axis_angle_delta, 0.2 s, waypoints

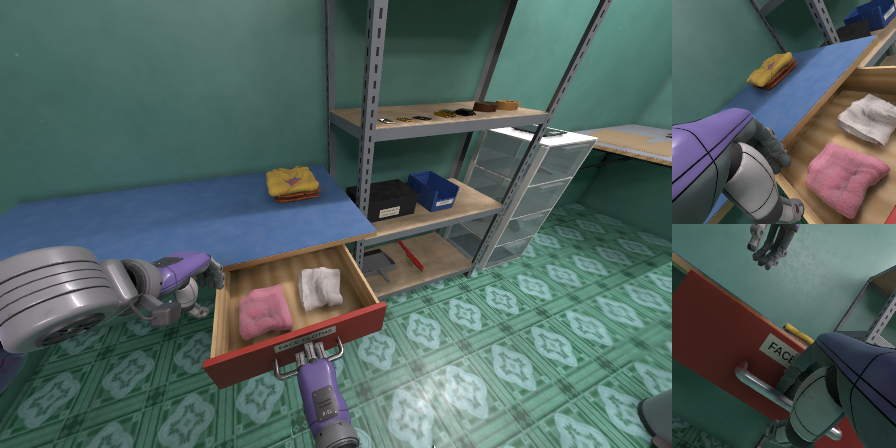R 410 -29 689, 65 3 -76, 76 3 65, 32, tips 15 23 125, 21 70 126, 4 70 125, -13 71 122. L 517 119 854, 14 -5 -99, -93 33 -14, 37, tips 15 -21 124, 21 -73 125, 4 -73 125, -13 -74 122. Base. Head -17 36. Camera 202 -26 1201, 78 -24 -58, -30 -95 0

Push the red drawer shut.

right position: 0.2 0.1 -0.3; rotation: 0.09 0.97 0.23 0.1; gripper: 1.7; thumb: 0.0 0.8 0.0; index: 0.0 -0.9 0.0; middle: 0.0 -0.8 0.0; ring: 0.0 -0.8 0.0
left position: 0.0 0.0 -0.1; gripper: 3.7; thumb: 0.0 0.0 0.0; index: 0.0 0.0 0.0; ring: 0.0 0.1 0.0
base: 0.0 0.0 0.0
